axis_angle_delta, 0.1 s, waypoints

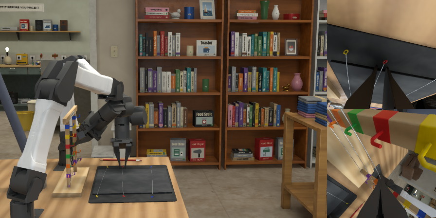R 142 47 957, -66 41 -62, -70 -5 71, 0. L 288 211 837, 4 -41 -91, 100 9 0, 16. Camera 431 -1500 1303, 1 99 -14, 100 -1 0

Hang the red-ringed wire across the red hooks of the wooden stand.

right position: 0.0 -0.1 -0.4; rotation: -0.51 -0.38 -0.78 0.5
left rotation: 0.95 0.30 0.09 0.2; gripper: 1.6
